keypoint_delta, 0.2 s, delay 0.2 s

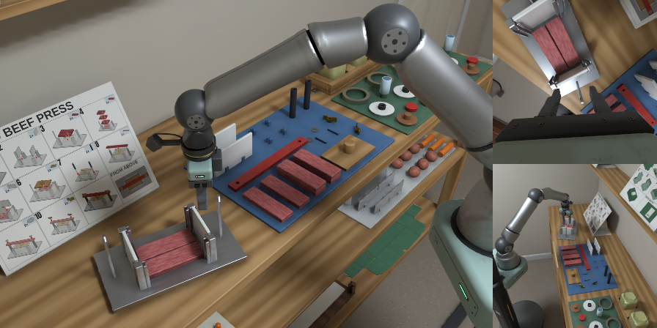R -101 724 790, -1 100 7, -9 -7 99, 55. Base. Camera 892, -1 63 78, 100 1 0

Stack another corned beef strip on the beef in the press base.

R574490572486499496522502495 B500500500
